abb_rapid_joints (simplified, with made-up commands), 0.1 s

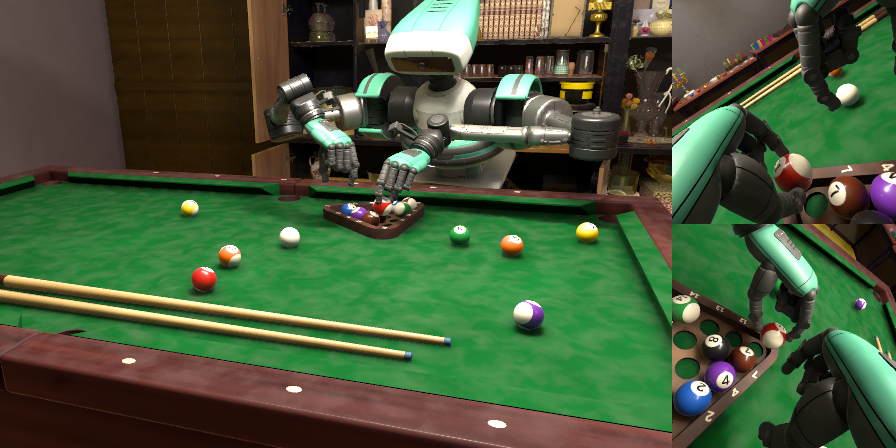R joints 109 38 -63 90 104 -80 -35, 608 -63 118, 0 0 -100, 7 100 0, 36, tips 15 12 124, 16 82 126, 7 44 74, -9 41 66, -21 39 60. L joints 113 49 -89 133 26 -76 95, 591 46 77, 38 -20 -90, -92 -2 -38, 22, tips 15 -21 124, 15 -72 125, 7 -44 63, -10 -42 56, -22 -41 51. Torso joints 21. Base. Camera 1673 615 396, -80 -52 -29, -54 84 -2
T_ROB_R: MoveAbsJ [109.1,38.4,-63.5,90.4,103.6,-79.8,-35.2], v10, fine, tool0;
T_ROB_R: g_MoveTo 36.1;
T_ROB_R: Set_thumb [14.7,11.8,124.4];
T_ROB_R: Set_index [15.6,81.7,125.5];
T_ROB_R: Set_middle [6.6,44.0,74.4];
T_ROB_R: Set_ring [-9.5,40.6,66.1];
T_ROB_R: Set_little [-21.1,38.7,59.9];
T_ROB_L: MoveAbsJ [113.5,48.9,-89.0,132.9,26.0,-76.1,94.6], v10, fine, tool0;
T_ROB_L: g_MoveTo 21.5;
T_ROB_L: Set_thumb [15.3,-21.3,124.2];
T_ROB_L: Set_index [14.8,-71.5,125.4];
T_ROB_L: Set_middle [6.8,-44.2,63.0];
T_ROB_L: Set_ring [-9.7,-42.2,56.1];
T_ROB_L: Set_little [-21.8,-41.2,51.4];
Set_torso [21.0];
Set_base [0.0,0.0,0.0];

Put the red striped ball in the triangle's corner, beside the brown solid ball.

T_ROB_R: g_MoveTo 35.7;
T_ROB_R: Set_thumb [14.8,11.3,124.4];
T_ROB_R: Set_index [15.6,82.0,125.6];
T_ROB_R: Set_middle [6.6,44.0,74.5];
T_ROB_R: Set_ring [-9.5,40.7,65.7];
T_ROB_R: Set_little [-20.9,38.7,59.8];
T_ROB_L: MoveAbsJ [113.0,48.8,-89.3,132.8,25.3,-76.0,94.8], v20, fine, tool0;
T_ROB_L: g_MoveTo 6.4;
T_ROB_L: Set_thumb [16.2,-35.9,121.3];
T_ROB_L: Set_index [17.3,-57.0,122.3];
T_ROB_L: Set_middle [6.8,-44.2,62.9];
T_ROB_L: Set_ring [-9.8,-42.0,56.3];
T_ROB_L: Set_little [-21.2,-40.8,51.9];
